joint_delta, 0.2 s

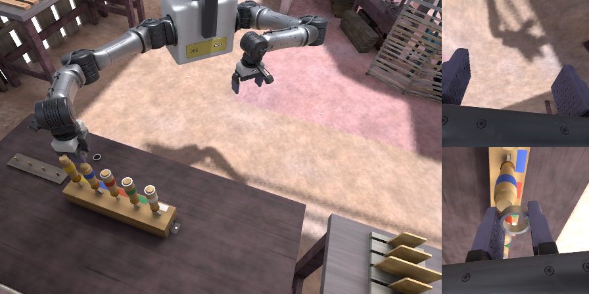R joints 103 62 -85 53 85 -108 -70, 539 -630 290, -1 1 -100, -87 49 1, 30. L joints 104 18 -85 103 105 -96 86, 449 3 277, 0 0 -100, 0 -100 0, 94. Torso joints 260. Base. Camera 1151 -518 983, -53 32 -79, 45 89 6

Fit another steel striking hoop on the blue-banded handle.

R490478499457489518496471 L500500500500500500500500 B500500500
